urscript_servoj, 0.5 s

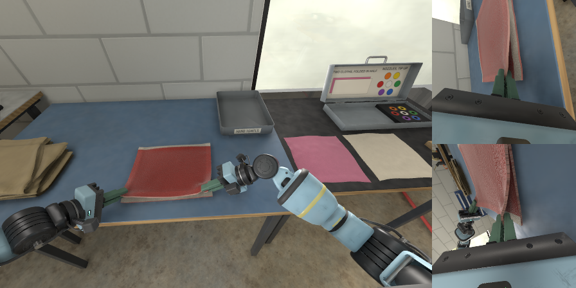R joints 58 24 -46 92 86 -59 -146, 489 6 829, 2 86 -51, -1 -51 -86, 4. L joints 42 71 -48 117 -133 15 -76, 488 271 834, 67 -53 -51, -41 31 -86, 3. Torso joints 425. Base. Head -4 45. Camera 185 -6 1336, 71 -5 -71, -7 -100 0
servoj([1.0128, 0.4198, -0.8072, 1.6050, 1.4934, -1.0379, -2.5396]) # right
rq_move(247) # right
servoj([0.7287, 1.2367, -0.8325, 2.0438, -2.3217, 0.2659, -1.3231]) # left
rq_move(249) # left
set_torso([0.425])
set_base([0.000, 0.000, 0.0000])
set_head([-0.0697, 0.7852])

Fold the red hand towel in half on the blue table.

servoj([0.9980, 0.4329, -0.8070, 1.6295, 1.4884, -1.0328, -2.5327]) # right
rq_move(242) # right
servoj([0.6969, 1.2469, -0.8129, 2.0569, -2.3461, 0.2582, -1.3049]) # left
rq_move(252) # left
